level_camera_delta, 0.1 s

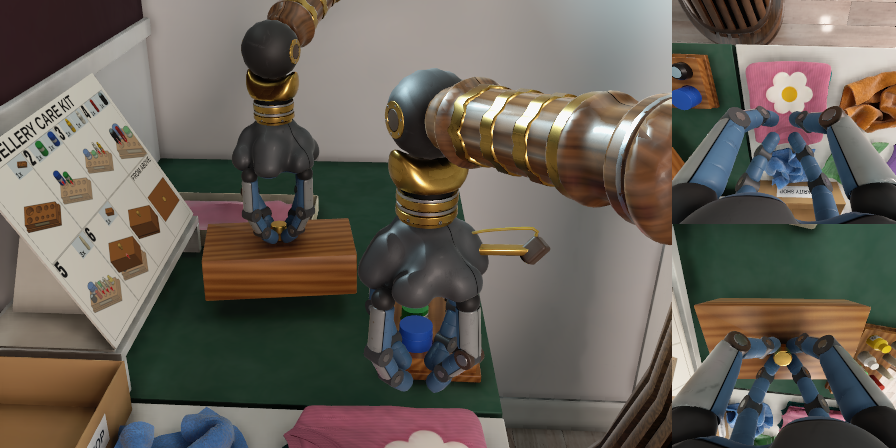R -93 518 1042, 0 100 0, 77 -1 -64, 17, tips 0 -21 178, 18 0 178, -1 16 178, -18 0 178. L 85 488 649, 0 100 1, 67 0 -74, 27, tips 0 24 179, 24 0 179, 0 -23 179, -23 -1 179. Base. Camera 652, 0 44 90, 100 1 0

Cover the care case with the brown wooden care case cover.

R504485498500504500485t500523485i464500475m502467476r534500477 L500500500500500500501t500499500i500500500m500499500r500500500 B500500500
